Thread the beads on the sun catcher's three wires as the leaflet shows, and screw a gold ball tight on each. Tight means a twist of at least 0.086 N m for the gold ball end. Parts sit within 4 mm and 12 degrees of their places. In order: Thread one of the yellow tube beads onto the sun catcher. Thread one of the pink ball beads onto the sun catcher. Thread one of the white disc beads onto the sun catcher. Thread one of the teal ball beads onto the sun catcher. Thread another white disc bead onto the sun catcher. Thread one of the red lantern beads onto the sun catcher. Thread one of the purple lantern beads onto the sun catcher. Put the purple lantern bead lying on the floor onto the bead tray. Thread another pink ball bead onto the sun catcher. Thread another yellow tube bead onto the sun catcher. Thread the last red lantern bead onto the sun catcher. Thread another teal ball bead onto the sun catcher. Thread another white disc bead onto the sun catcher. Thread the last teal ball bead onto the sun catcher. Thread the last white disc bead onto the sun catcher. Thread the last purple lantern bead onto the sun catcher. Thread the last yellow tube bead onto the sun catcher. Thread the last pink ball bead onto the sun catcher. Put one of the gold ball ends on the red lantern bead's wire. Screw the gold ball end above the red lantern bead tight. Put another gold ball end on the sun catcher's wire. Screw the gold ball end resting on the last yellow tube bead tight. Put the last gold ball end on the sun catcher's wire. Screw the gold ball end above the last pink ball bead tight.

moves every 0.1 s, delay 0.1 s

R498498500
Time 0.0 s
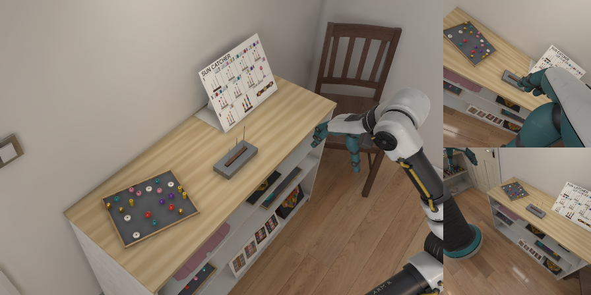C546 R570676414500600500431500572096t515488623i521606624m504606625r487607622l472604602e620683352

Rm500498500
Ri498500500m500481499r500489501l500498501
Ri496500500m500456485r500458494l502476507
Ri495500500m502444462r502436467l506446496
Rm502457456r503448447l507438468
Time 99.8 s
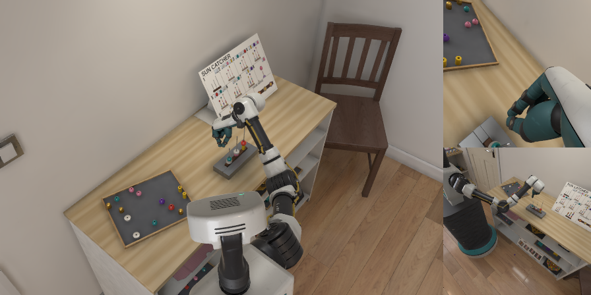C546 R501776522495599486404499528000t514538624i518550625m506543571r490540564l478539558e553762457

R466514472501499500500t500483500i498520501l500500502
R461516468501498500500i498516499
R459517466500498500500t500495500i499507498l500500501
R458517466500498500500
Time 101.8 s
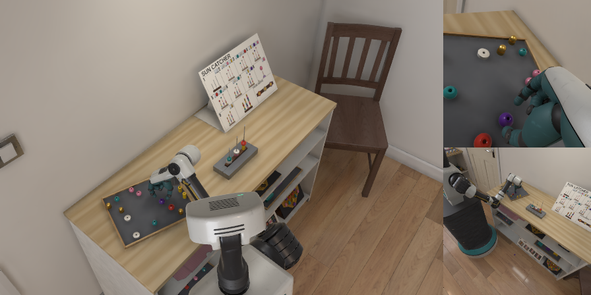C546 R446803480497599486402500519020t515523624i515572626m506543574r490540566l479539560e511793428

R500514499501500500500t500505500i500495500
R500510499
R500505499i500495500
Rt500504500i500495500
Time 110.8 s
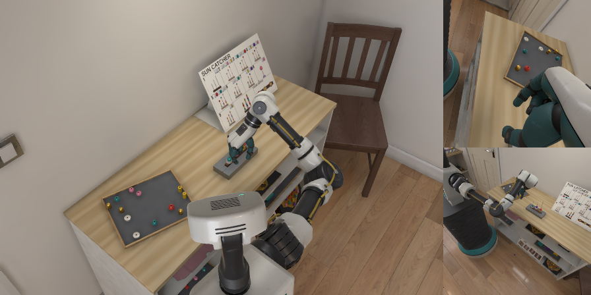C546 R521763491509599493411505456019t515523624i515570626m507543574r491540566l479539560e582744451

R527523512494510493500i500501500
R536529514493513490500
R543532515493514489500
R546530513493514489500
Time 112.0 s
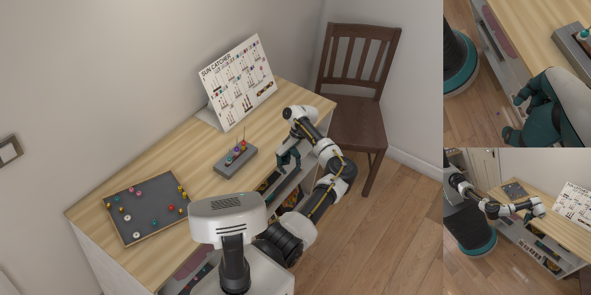C546 R572793504531587461406534501020t515522624i515571626m507543574r491540566l479539560e591735446

R549521510508515493500
R544527510510516494500
R536535508510516495500
R529542505509517495500
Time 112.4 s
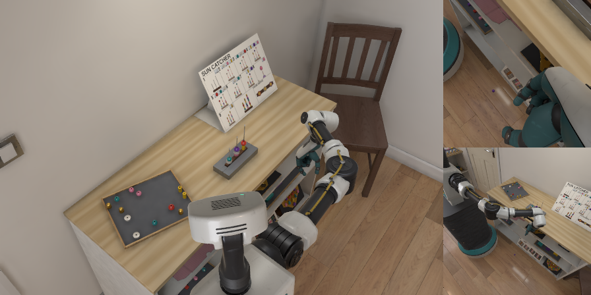C546 R592802508530587461412541524020t515522624i515571626m507543574r491540566l479539560e592733446

R522549500507518494500
R516551496505518493500
R511554491504518493500
R508555488504518493500
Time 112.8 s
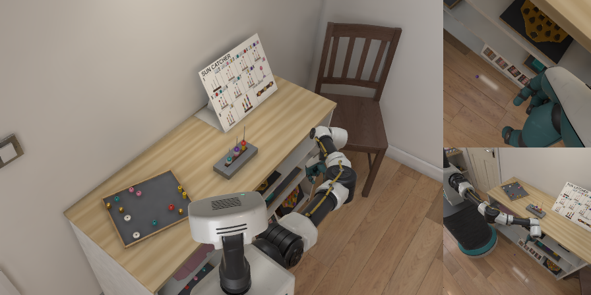C546 R603821510528588462425545548020t515522624i515571626m507543574r491540566l479539560e592744444

R506555485503518493500
R503555484503517493500
R499555481503517492500
R497553480503517492500
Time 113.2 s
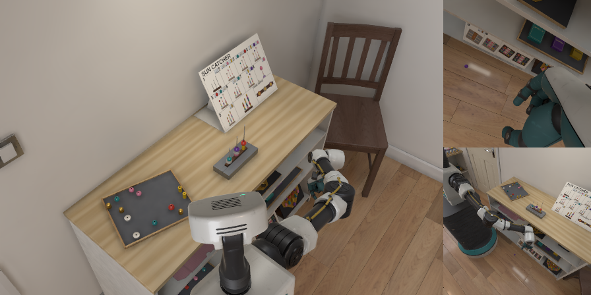C546 R606844505527587458444549567020t515522624i515571626m507543574r491540566l479539560e592757439

R494553478504517492500
R491551477504516493500
R488550475505515493500
R486547476506514494500
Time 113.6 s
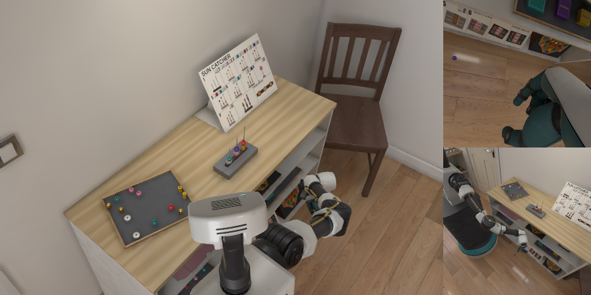C546 R606863498526586455464551578020t515522624i515571626m507543574r491540566l479539560e591771431

R483543475507513494500
R481540475507513495500
R478537474507512496500
R476536473508511498500
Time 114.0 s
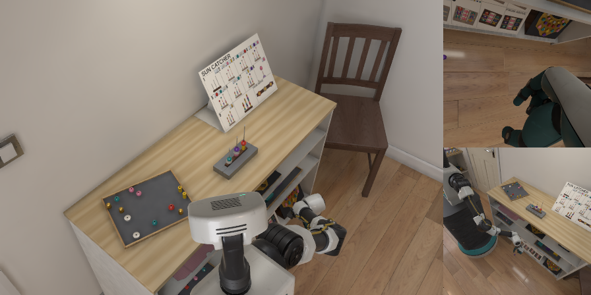C546 R599884488524587457487547588020t515522624i515571626m507543574r491540566l479539560e587784421

R474532473508510499500
R472529473509509500500
R469526472509508501500
R467525470508508502500
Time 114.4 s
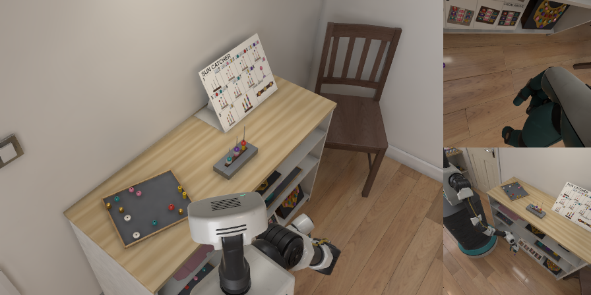C546 R589898478520591463501537593020t515522624i515571626m507543574r491540566l479539560e582794410

R464522470508508503500
R462520470508507504500
R459518467508506505500
R459515467507506506500
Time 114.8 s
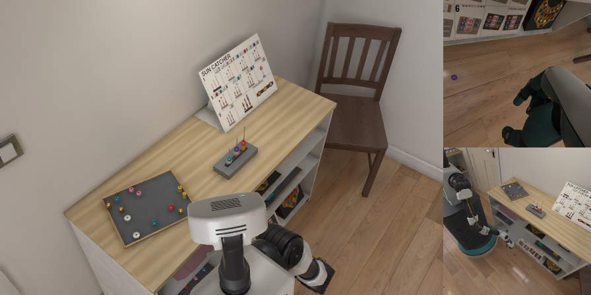C546 R574909466513595472510527596020t515522624i515571626m507543574r491540566l479539560e576801397

R457513464507506508500
R458510466506505508500
R464507470504504507500
R474504479503503505500
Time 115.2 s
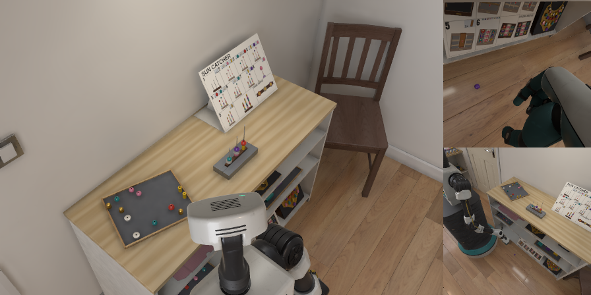C546 R557914453502598481516519597020t515522624i515571626m507543574r491540566l479539560e570806385

R486501488
hold
hold
hold
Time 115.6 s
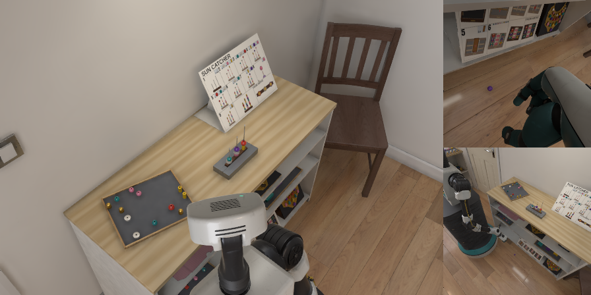C546 R549916448497599483517517597020t515522624i515571626m507543574r491540566l479539560e567807380

hold
hold
R500499502
R500499503
hold
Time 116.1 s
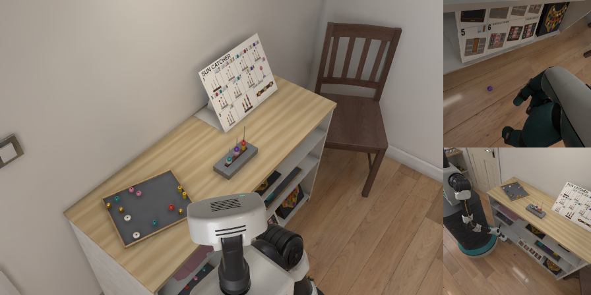C546 R549916448497599483517517597020t515522624i515571626m507543574r491540566l479539560e567807380

hold
hold
B500498501
B498494503
B497487505
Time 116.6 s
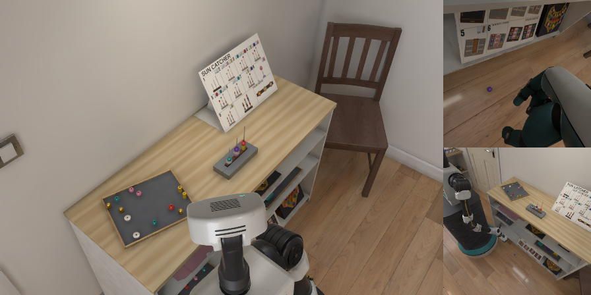C546 R549916449498599483517517597020t515522624i515571626m507543574r491540566l479539560e567807381

B495479508
R501500500500500501500 B493472512
B492466515
R500499500 B491461516
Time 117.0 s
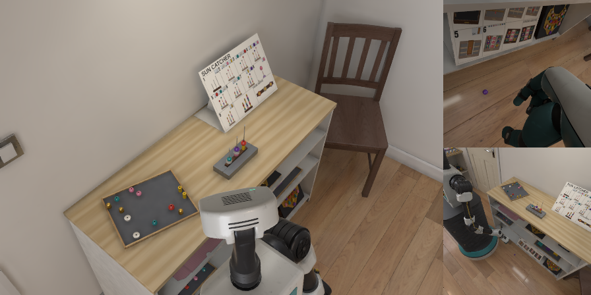C546 R555916455497599483514517597020t515522624i515571626m507543574r491540566l479539560e573807387

B490457517
R499498500 B489454519
B489451521
B489451521
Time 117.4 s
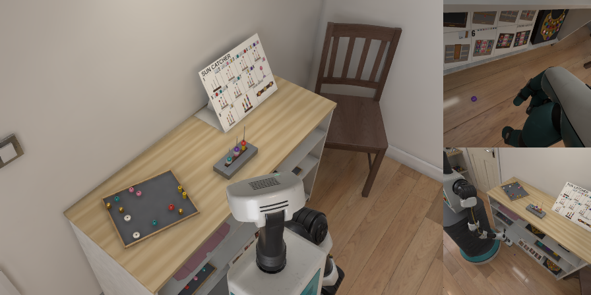C546 R565916467498599483509517598020t515522624i515571626m507543574r491540566l479539560e586807399

B489451520
B489453519
B490456519
B491460517
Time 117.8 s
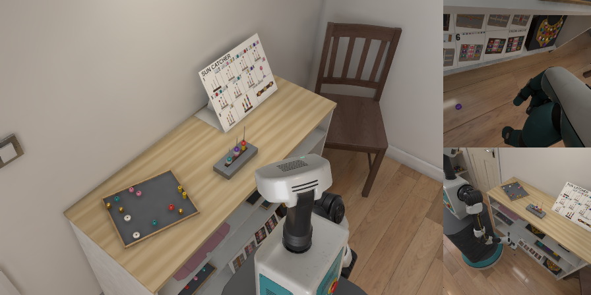C546 R575916480499599483504517598020t515522624i515571626m507543574r491540566l479539560e600807414

B492464515
B493471512
B495478510
B496485507
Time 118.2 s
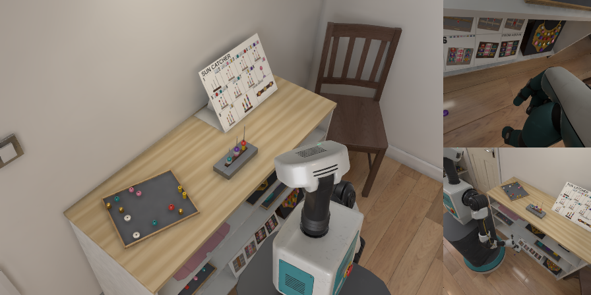C546 R581916490500599483500517599020t515522624i515571626m507543574r491540566l479539560e610807426

B498492503
hold
hold
hold
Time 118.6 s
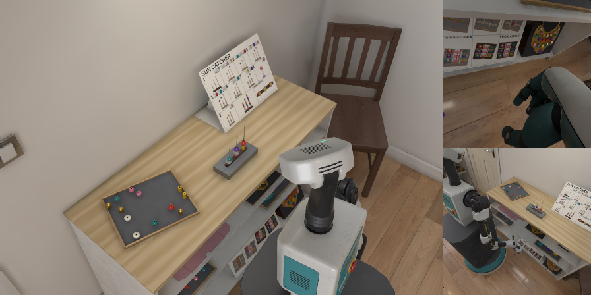C546 R582916492500599483499517599020t515522624i515571626m507543574r491540566l479539560e612807429

R500500500
R501504500e500505501
R501509499e500510501
R501515499e501516501
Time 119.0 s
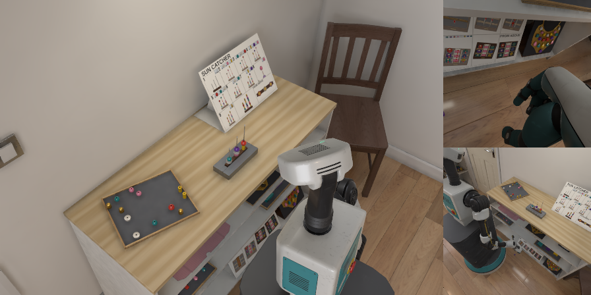C546 R583917492500599483499517599020t515522624i515571626m507543574r491540566l479539560e612807429

R500519499e500520501
R501524499500500499500e498523502
R501528499e495525504
R500525499e497524503
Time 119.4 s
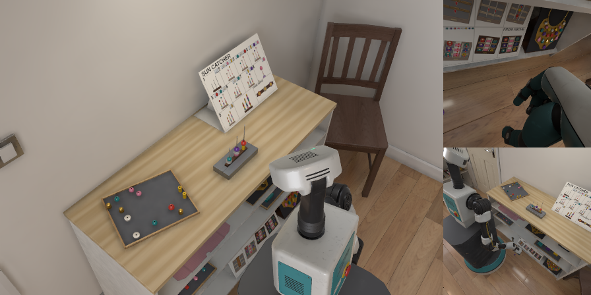C546 R583927492501599483499517599020t515522624i515571626m507543574r491540566l479539560e612815430

R500523499e499523502
R500521500500500500500e501522502
R500521500e500522502
R500519500e501521501
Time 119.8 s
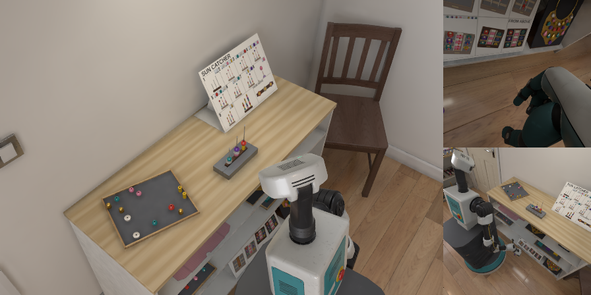C546 R583937492501598483499517598020t515522624i515571626m507543574r491540566l479539560e611824431

R501519499e502521501
R501520499e501522501
R500521499e501522501
R500520500500500500500e502522501
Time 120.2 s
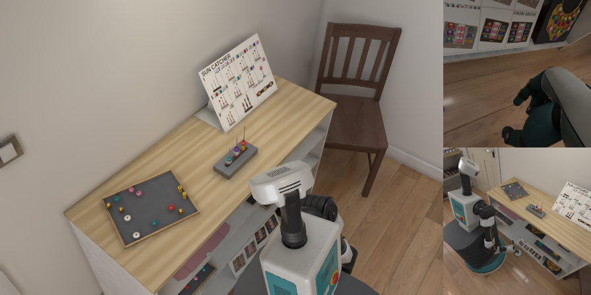C546 R584946491501598483499518598020t515522624i515571626m507543574r491540566l479539560e611833431

R500521499e502523501
R500521499e502523502
R500521500e501523502
R500521500e501523502
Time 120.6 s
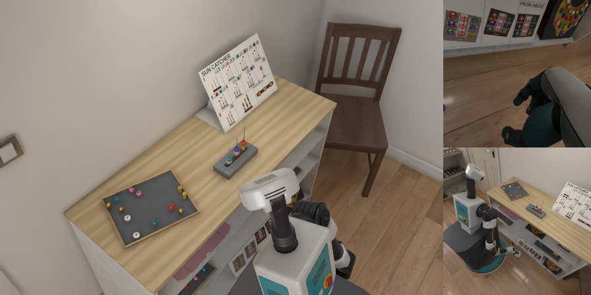C546 R584955491501598482499518598020t515522624i515571626m507543574r491540566l479539560e612842431

R500521500e501523502
R499519500e502522502
R500519500e502522502
R500520500e502522502
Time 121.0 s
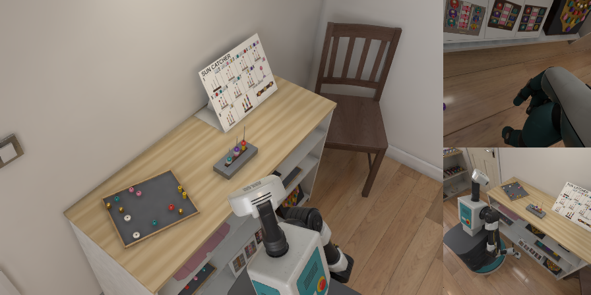C546 R584962491501598482499518598020t515522624i515571626m507543574r491540566l479539560e613851432

R499521501e501523503
R498521501e501523503
R498518501e503521503
R498514501e506518502
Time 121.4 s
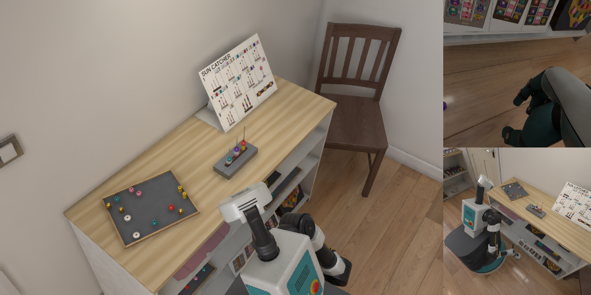C546 R583972492501598482499518598020t515522624i515571626m507543574r491540566l479539560e613860432

R497509501501500501500e505514502
R497503501
hold
R500499500
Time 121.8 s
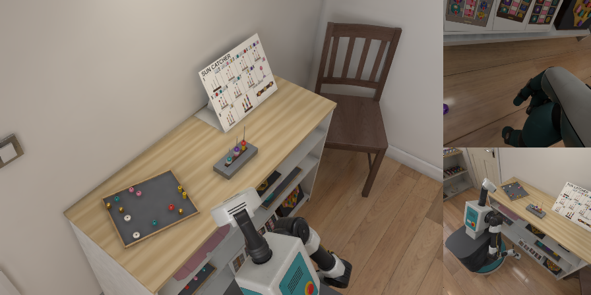C546 R582976493500599483499517599020t515522624i515571626m507543574r491540566l479539560e615865433

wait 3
R501499499
hold
R501500499499500501500
R500501498499499501500
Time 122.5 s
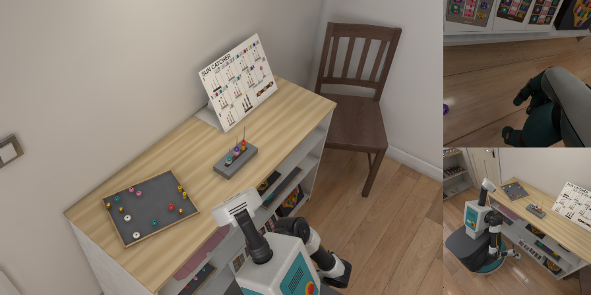C546 R582976492500599483499517599020t515522624i515571626m507543574r491540566l479539560e615865433

R499502497498498501500
R499503496497498501500
R498503496497498502500
R498504496496498502500
